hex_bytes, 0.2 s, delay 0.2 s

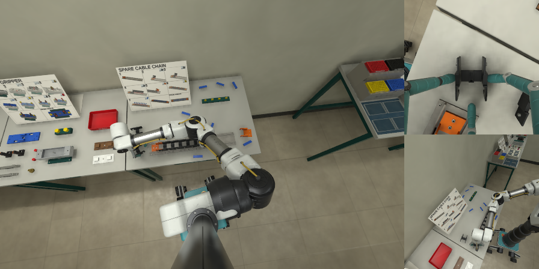R -394 1071 314, 0 100 0, -7 0 100, 61, tips 0 -39 199, 32 19 199, -31 18 199. Base. Camera 1094, 0 93 36, 100 0 0

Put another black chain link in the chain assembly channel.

800800800800800800D148008397F37C67CE7F48457E27F5800800800
